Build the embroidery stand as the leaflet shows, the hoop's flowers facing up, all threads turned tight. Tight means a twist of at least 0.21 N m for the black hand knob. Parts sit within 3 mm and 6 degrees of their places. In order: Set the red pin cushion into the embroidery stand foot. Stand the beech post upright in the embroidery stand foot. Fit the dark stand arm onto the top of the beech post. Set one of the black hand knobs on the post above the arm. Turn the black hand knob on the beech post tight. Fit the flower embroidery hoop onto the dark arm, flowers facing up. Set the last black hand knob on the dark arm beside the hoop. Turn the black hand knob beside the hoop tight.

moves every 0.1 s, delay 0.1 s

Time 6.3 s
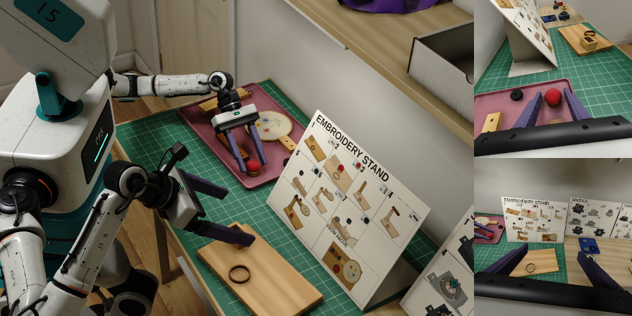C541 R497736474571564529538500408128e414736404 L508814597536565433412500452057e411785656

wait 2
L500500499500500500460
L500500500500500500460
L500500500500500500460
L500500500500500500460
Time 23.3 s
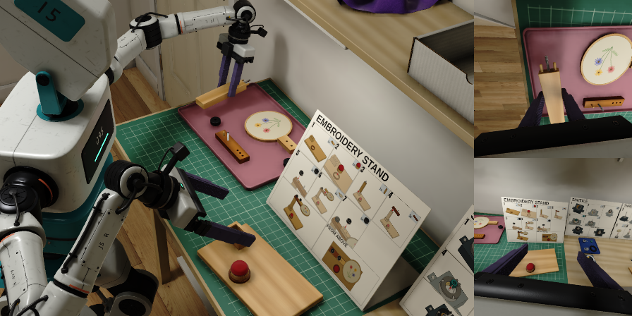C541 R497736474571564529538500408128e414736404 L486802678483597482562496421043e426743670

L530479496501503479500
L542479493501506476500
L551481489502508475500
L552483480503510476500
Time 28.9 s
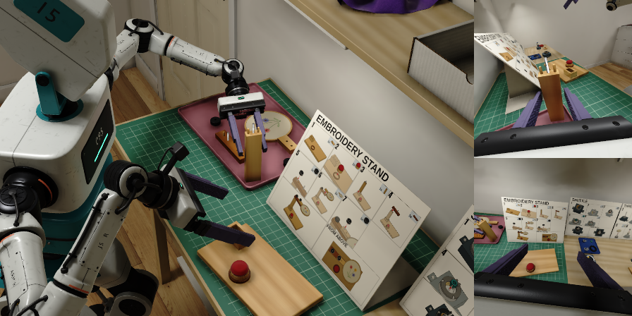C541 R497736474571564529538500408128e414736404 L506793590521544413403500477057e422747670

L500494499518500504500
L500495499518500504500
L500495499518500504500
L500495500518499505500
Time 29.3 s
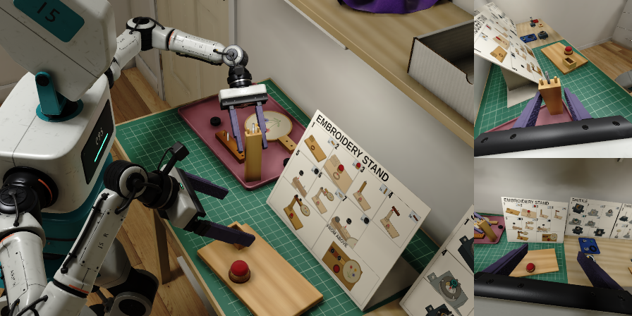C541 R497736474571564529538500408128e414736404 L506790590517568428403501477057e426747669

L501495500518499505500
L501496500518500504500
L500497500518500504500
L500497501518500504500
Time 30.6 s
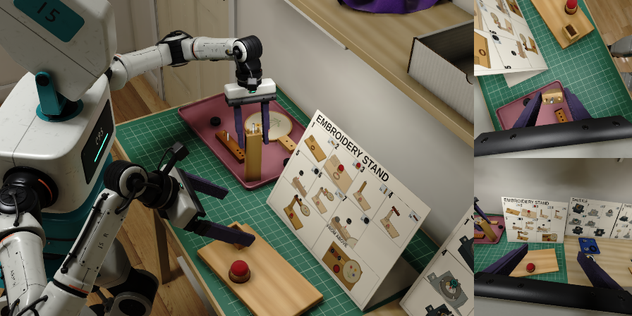C541 R497736474571564529538500408128e414736404 L506786591507597476403501476057e451750654

L500500500500500500460
L500500500500500500460
L500500500500500500490
L500500500500500500490
L500498500500500500490
L500493500
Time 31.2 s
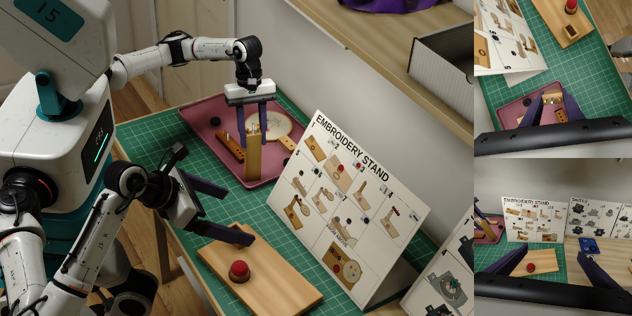C541 R497736474571564529538500408128e414736404 L506786591507597476403501476043e452750654

L500486500
L500479500
L500475500
L500478500e504486499
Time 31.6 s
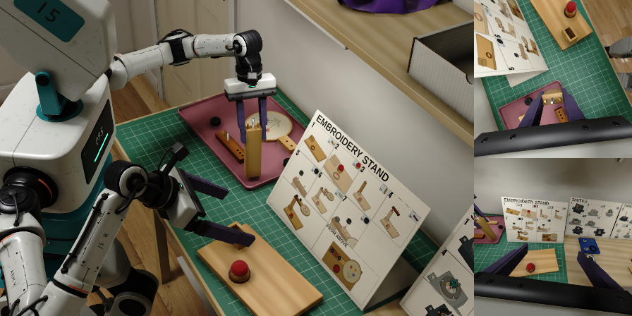C541 R497736474571564529538500408128e414736404 L506779591507597476403501476043e454748653

L500485499e502485501
L500492500
hold
hold
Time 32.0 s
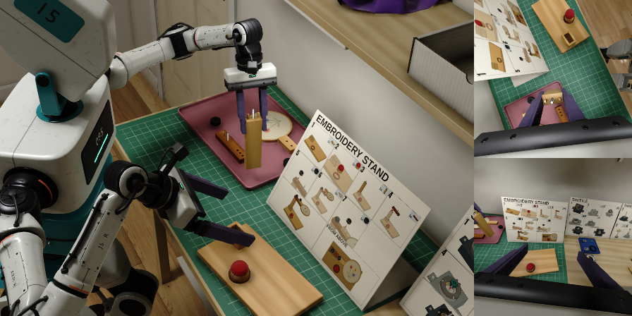C541 R497736474571564529538500408128e414736404 L506774591506597476403500476043e454744653

hold
L500496498495502501500
L500492496490505501500
L500491492485508501500
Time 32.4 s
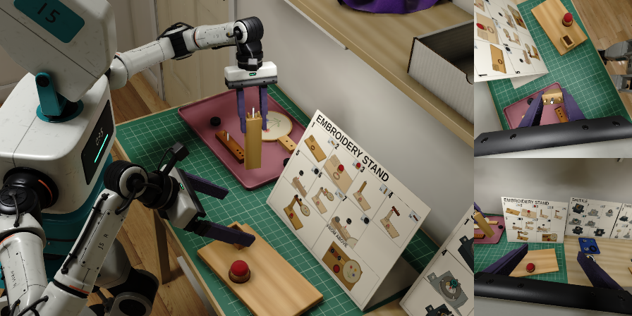C541 R497736474571564529538500408128e414736404 L506772590505595468402498480043e453744654

L500493486480510501500
L501498479478512500500
L501503473477513498500
L497505466478515496500
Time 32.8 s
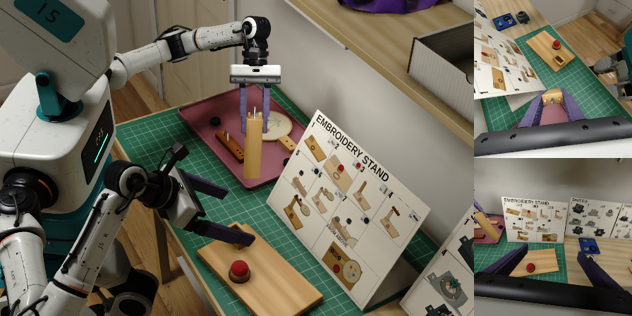C541 R497736474571564529538500408128e414736404 L507771581497579439400495499043e450750656

L491504462481517493500
L480502459487519490500
L470500458493520488500
L467499460501521487500
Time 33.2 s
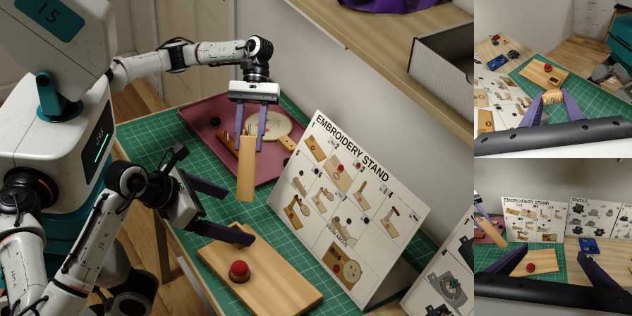C541 R497736474571564529538500408128e414736404 L499773563487567427404511527043e451757653

L469498463509520487500
L477498463515519488500
L488498463518518490500
L502498465519517492500
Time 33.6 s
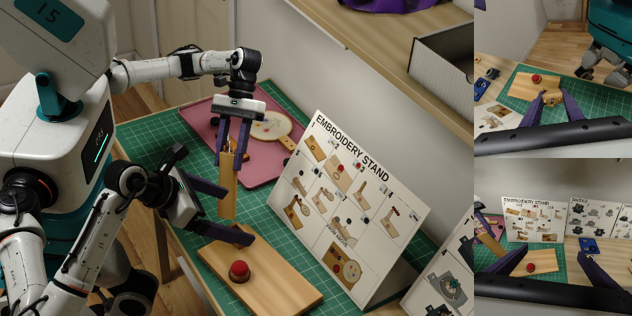C541 R497736474571564529538500408128e414736404 L489772546481583447420518557043e466753637

L512499468519515493500e535465439
L514499473518513494500e524458448
Re499500499 L512499477515510495500e515458455
L508501482511507497500
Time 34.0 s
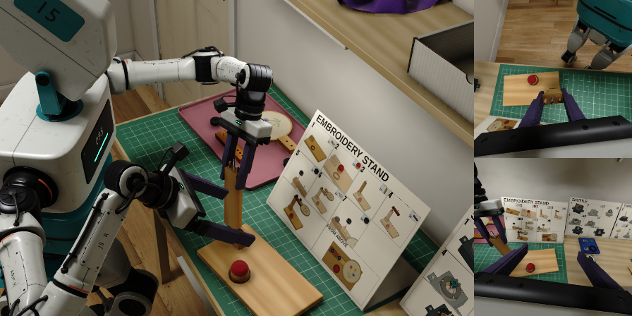C541 R497736474571564529538500408128e414736404 L494772534480595477435505576043e478736612

L504503487507504498500e503478478
L501503494503502499500e501485490
hold
L500499500
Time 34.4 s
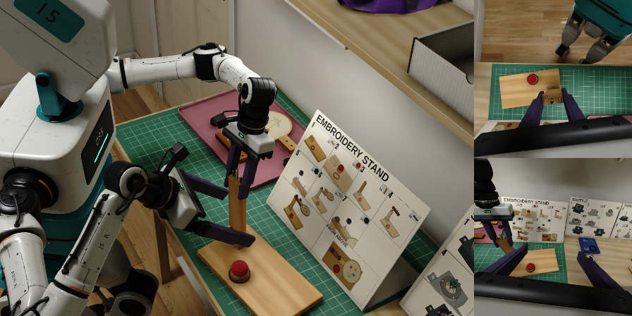C541 R497736474571564529538500408128e414737404 L495773530480597484439500579043e479730606

hold
hold
L500501500
L501503500
L501505500
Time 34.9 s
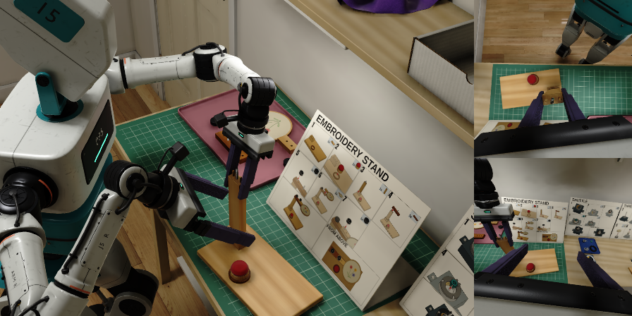C541 R497736474571564529538500408128e414737404 L495773530480597484439501579043e479731606

L500505500
L500505500
L500505500
L500505500
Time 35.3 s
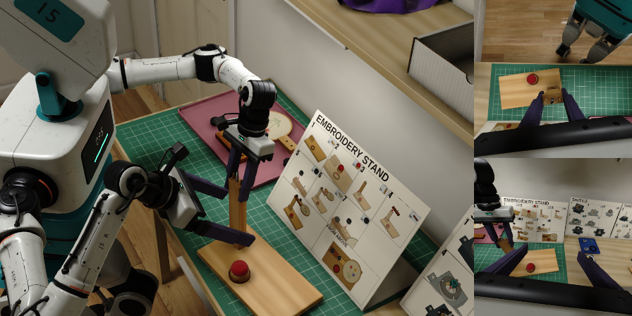C541 R497736474571564529538500408128e414737404 L495775530480597484439501579043e479732607

L500505500
L500505500
L500505499500500500500
L500505500
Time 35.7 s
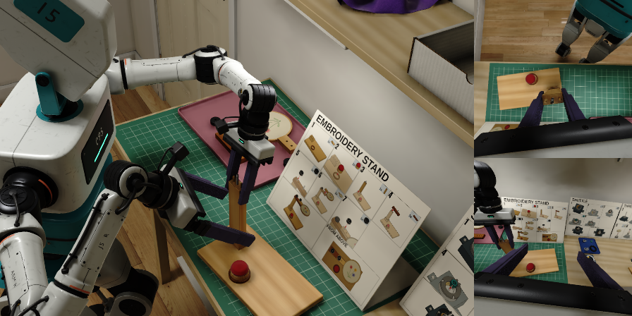C541 R497736474571564529538500408128e414737404 L495778530480597484438500579043e479733607

L500505500
L500505500
L500505500
L500505500
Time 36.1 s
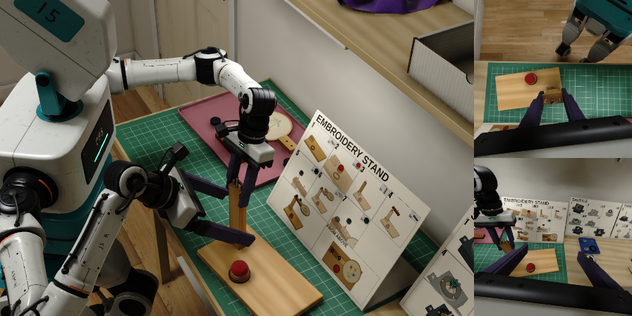C541 R497736474571564529538500408128e414737404 L495780530480597484439500579043e479735607

L500505500
L500505499
L500505499
L501504500
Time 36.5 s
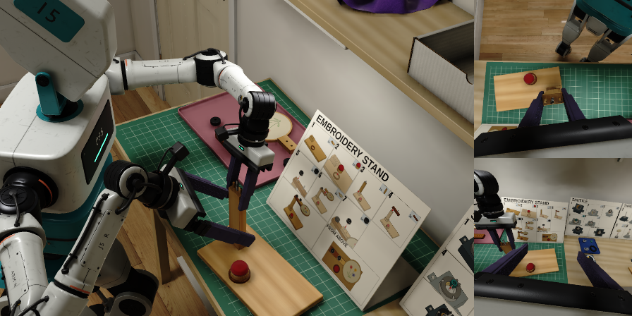C541 R497736474571564529538500408128e414737404 L495783530480597484438500579043e479736607

L501503500
hold
L500502500
hold
hold
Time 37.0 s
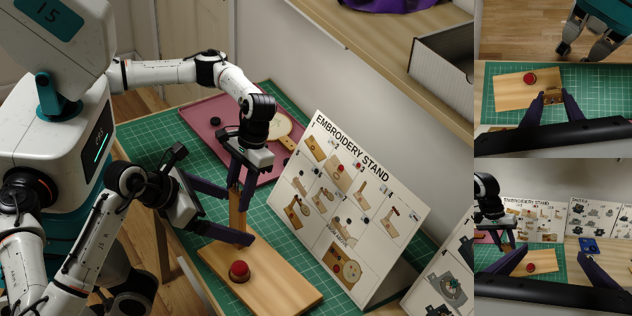C541 R497736474571564529538500408128e414737404 L495783530480597484438500579043e479736608

L500500500
hold
hold
hold
L500500500500500500510
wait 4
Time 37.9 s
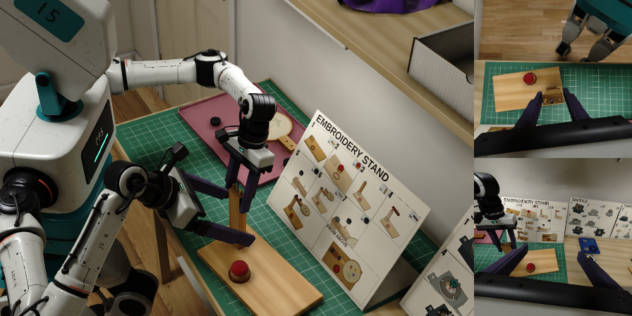C541 R497736474571564529538500408128e414737404 L495783530480597484439500579053e479736608

L505494504
L511486508500499500500
L518477514496495499500
L522472519491490497500
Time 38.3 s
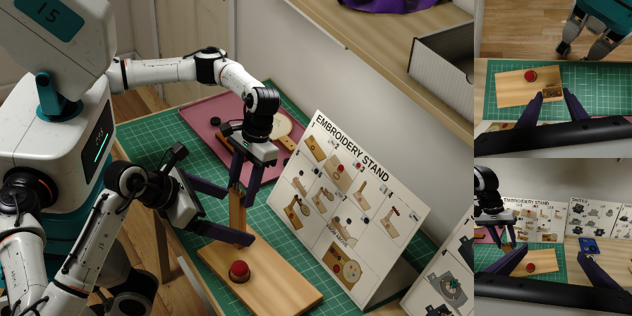C541 R497736474571564529538500408128e414737404 L499777534481596481436502577053e478734610

L518479529488485495500
L511491538486481495500
L506500545486479497500
L503503549487478499500
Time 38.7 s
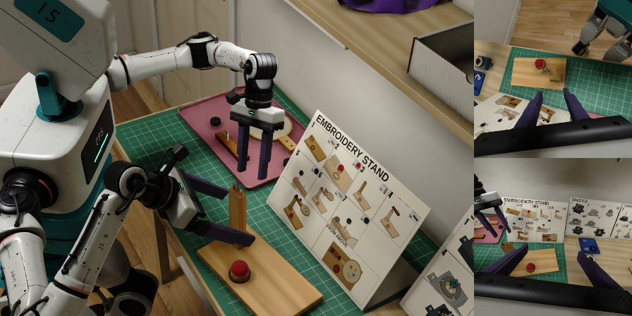C541 R497736474571564529538500408128e414737404 L505772550496591459419521554053e469738635

L501504552490477501500
L501504555493477502500
L501506558496478505500
L499508559499478507500
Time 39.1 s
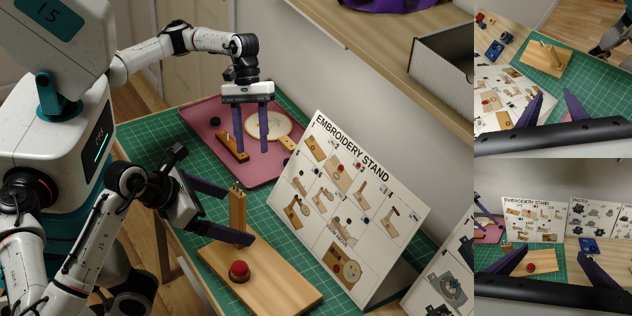C541 R497736474571564529538500408128e414737404 L505774574510586450405523520053e449741658

L497513558504478509500
L494518557508478511500
L491526553511479513500
L488532547514480513500
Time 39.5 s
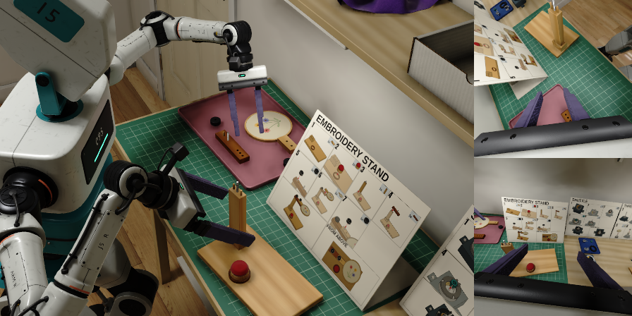C541 R497736474571564529538500408128e414737404 L503782599511592462401507488053e436740666

L486535540518481513500
L486535534520483513500
L487534530521484512500e514501493
L488532527523486510500e518503490
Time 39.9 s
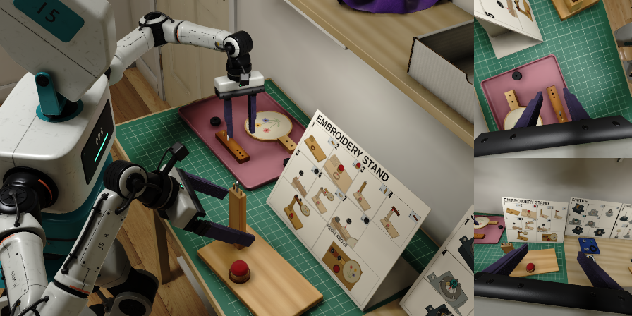C541 R497736474571564529538500408128e414736404 L496797615499600491408496462053e437740665

L490526521522489508500
L492523515519491507500
L496519510513494504500
L497516506507497502500
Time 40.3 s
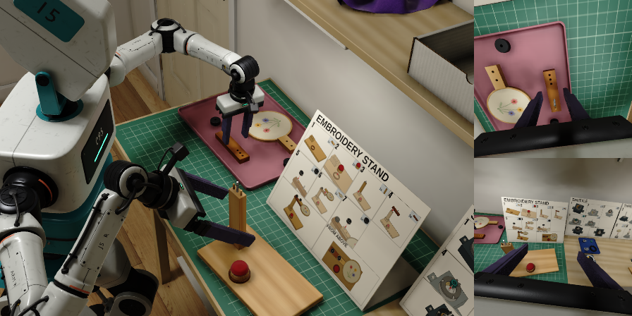C541 R497736474571564529538500408128e414736404 L493808622488598518414499448053e445744660

L498510503503499501500
hold
L500501499
hold
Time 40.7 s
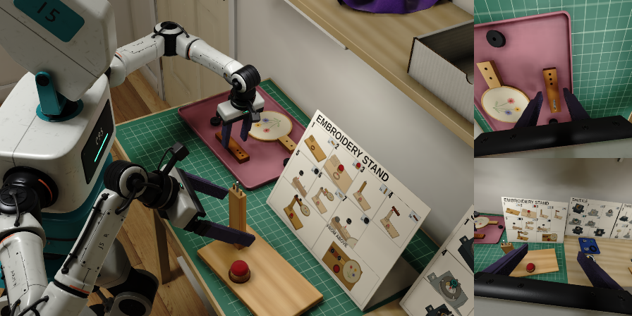C541 R497736474571564529538500408128e414736404 L493811623487597520415500447053e446745660

L500500500500500500493
L500506500
L500513501500501500500
L500515501
L500513501
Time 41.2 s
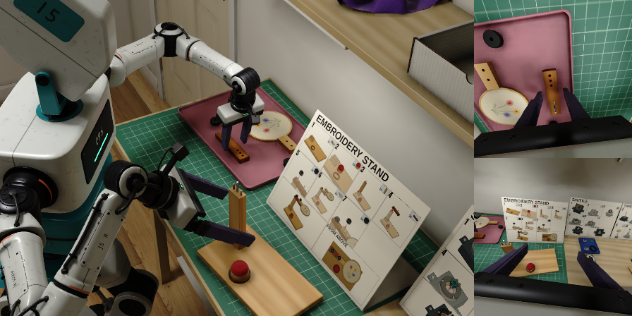C541 R497736474571564529538500408128e414736404 L492814623487597521415500448048e446746660

L500509500
L500506501
hold
hold
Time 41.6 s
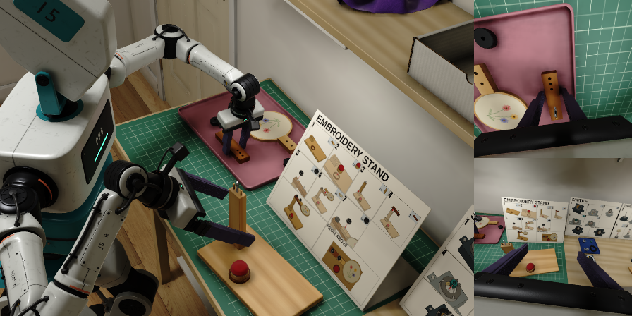C541 R497736474571564529538500408128e414736404 L492818623487597521415500448046e446747660

hold
L500500499500500500460
L500500499500500500460
L500500500500500500460
L500500500500500500466
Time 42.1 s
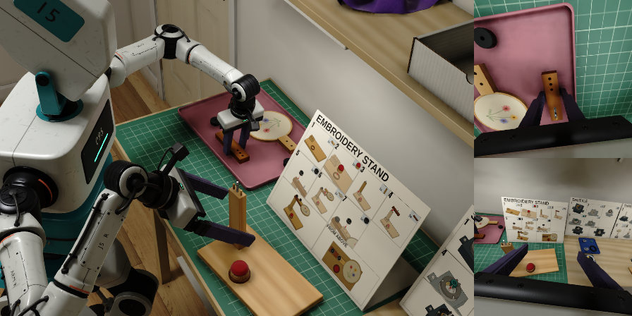C541 R497736474571564529538500408128e414736404 L493818623487597521415500448033e446747660

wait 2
L500498500
L500493500
L500486500
L500479500
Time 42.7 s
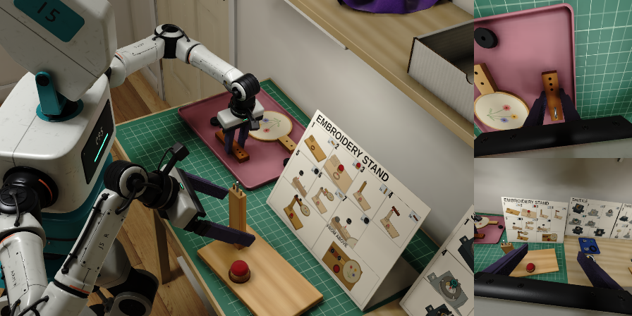C541 R497736474571564529538500408128e414736404 L493816623487597520415500448033e445746660

L499476500
L499478500
L500484500
hold
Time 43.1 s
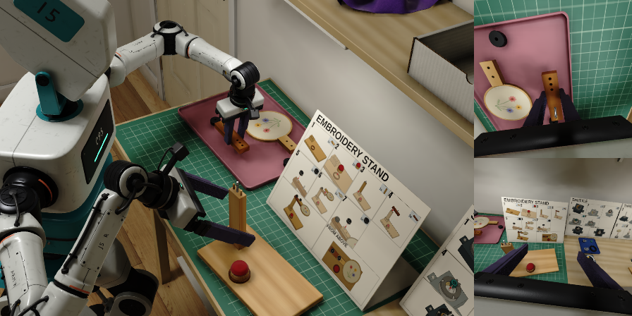C541 R497736474571564529538500408128e414736404 L492806623488597520415500448033e446744660

hold
hold
L500500500
hold
L501497500499504498500
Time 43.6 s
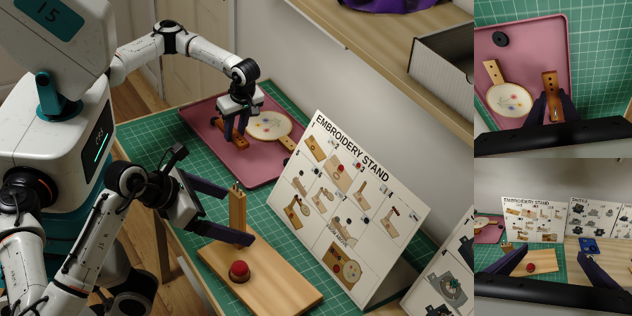C541 R497736474571564529538500408128e414736404 L492805623487597521415500448033e446743660

L502494499497509495500
L504491498496514492500
L506488496495519490500
L508486494495523489500
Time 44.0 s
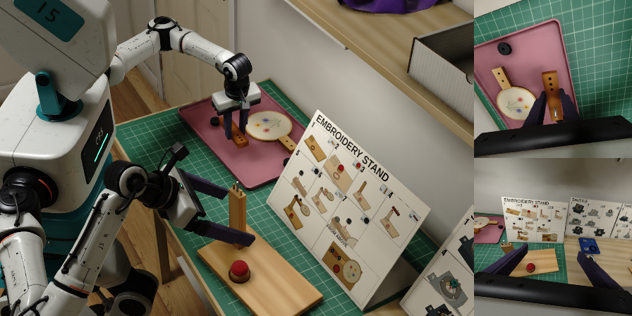C541 R497736474571564529538500408128e414736404 L494802622502599516406508467033e440741664

L511484492496524488500
L512483491498525487500
L512483490499526486500
L512482490501526486500
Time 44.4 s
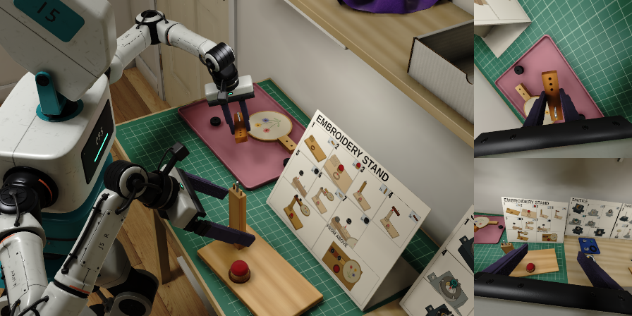C541 R497736474571564529538500408128e414736404 L499794618527596507404526504033e431739668

L512481489503525487500
L512480489504525487500
L512479488505526487500
L513478488507525487500
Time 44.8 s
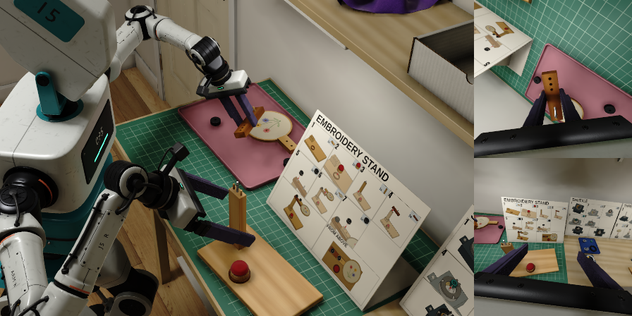C541 R497736474571564529538500408128e414736404 L505786613547588498420543542033e424737671

L513477488509524487500
L513476486510525488500
L513475484511525489500
L513475481512524489500
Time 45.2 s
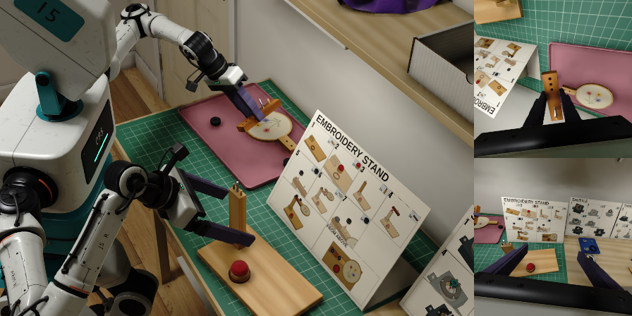C541 R497736474571564529538500408128e414736404 L510775607560579490451546574033e424736671

L514476478513524489500
L513476474514524491500
Re500500499 L512477470514524492500e526497490
Re500500499 L511480463514525494500e531495486
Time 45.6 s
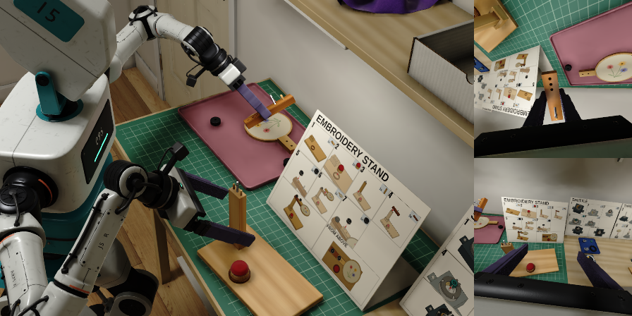C541 R497736474571564529538500408128e414736404 L516765596566573483488532594033e432736668

L509484458514525495500e536496481
Re499500499 L507490453514525498500e541496475
L504495448513526500500
L501499444513526503500
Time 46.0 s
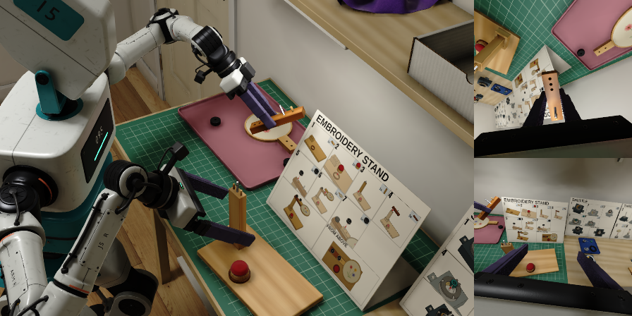C541 R497736474571564529538500408128e414736404 L520760575559576474527512595033e450734657

L498502441513525505500
L493503440512523507500
L486502441512522509500
L476498446512520511500
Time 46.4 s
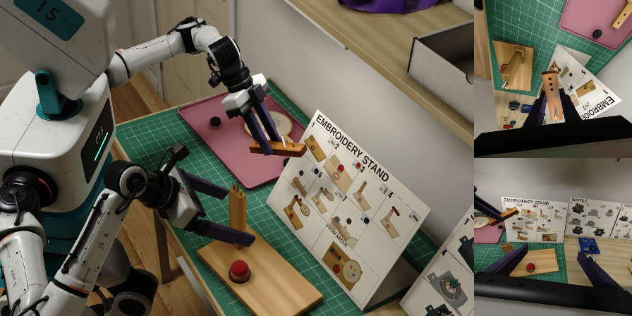C541 R497736474571564529538500408128e414736404 L517761549539587471560500580033e469730635

L467496451511518511500e521479446
L466497458510515510500
L471499464508512508500
L482502472505508506500
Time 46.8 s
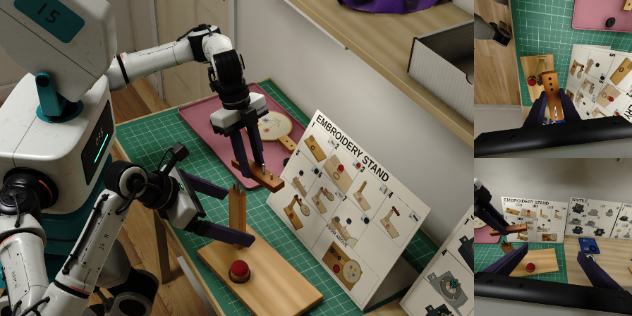C541 R497736474571564529538500408128e414737404 L503760530519596479577499564033e477722612

L494505480503504503500
L500504489
hold
L500500500
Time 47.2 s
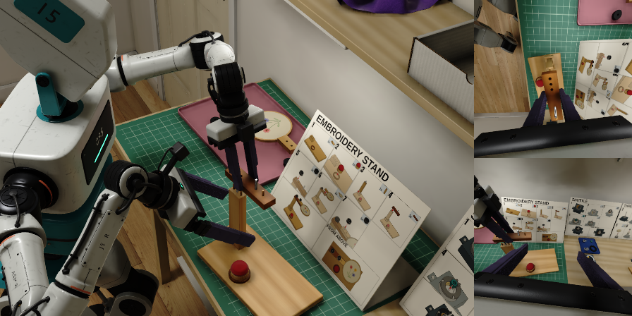C541 R497736474571564529538500408128e414737404 L501761524515597481579499561033e478722606

hold
L500500500
L500501500500500501500
L500503500
L499504500500501500500
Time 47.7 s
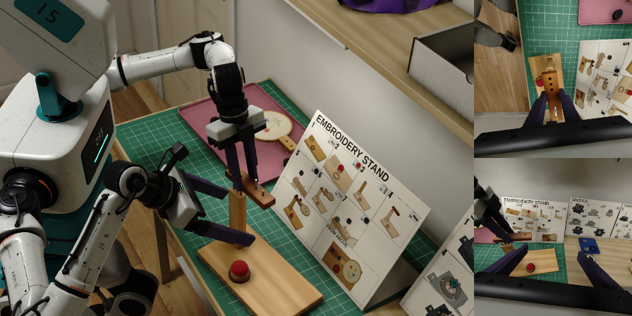C541 R497736474571564529538500408128e414737404 L501762524515597481579500561033e478722606

L499504500
L500504501
L500504501
L500505500
